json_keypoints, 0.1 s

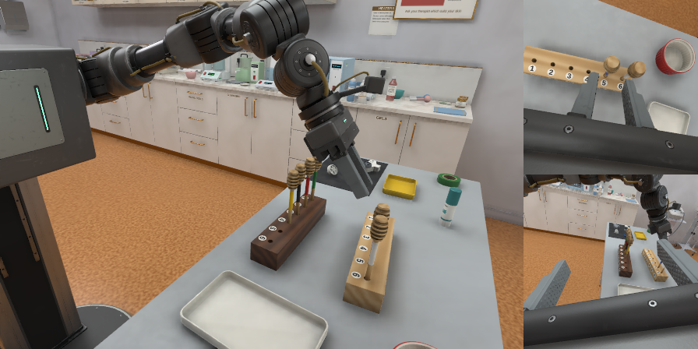R 523 -172 1199, 1 99 -12, 92 4 40, 110. L 795 223 1050, 58 6 -81, 10 -100 0, 31. Camera 876 -243 1265, -46 79 -42, 86 51 3
{"right": {"points": [521.8, -290.9, 1212.9, 463.6, -174.1, 1173.0, 582.9, -169.4, 1224.5]}, "left": {"points": [725.1, 216.3, 1147.0, 797.6, 197.6, 1049.8, 792.7, 248.2, 1049.8]}}

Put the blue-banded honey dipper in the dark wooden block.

{"right": {"points": [522.2, -291.4, 1212.5, 464.0, -174.6, 1172.7, 583.3, -169.9, 1224.2]}, "left": {"points": [726.5, 216.2, 1139.6, 799.1, 197.6, 1042.4, 794.2, 248.2, 1042.4]}}
